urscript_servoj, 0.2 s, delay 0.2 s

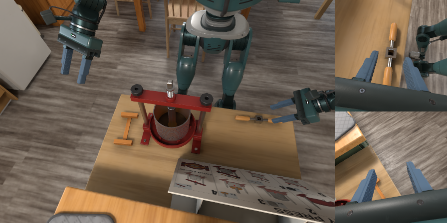R joints 107 79 -98 119 -123 76 65, 502 -408 1069, 65 -27 -71, -38 -93 1, 56. L joints 59 72 -83 103 -57 53 -81, 400 238 852, 2 -71 -71, -100 -2 0, 47. Torso joints 385. Base. Camera 806 -61 1472, -49 -13 -86, -19 98 -4
servoj([1.8752, 1.3737, -1.7087, 2.0742, -2.1425, 1.3338, 1.1298]) # right
rq_move(124) # right
servoj([1.0339, 1.2614, -1.4467, 1.7909, -0.9919, 0.9225, -1.4067]) # left
rq_move(145) # left
set_torso([0.385])
set_base([0.000, 0.000, 0.0000])

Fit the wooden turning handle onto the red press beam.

servoj([0.9937, 1.2587, -1.4540, 1.7694, -0.9765, 0.8889, -1.4399]) # left
set_base([0.000, 0.000, -0.0001])
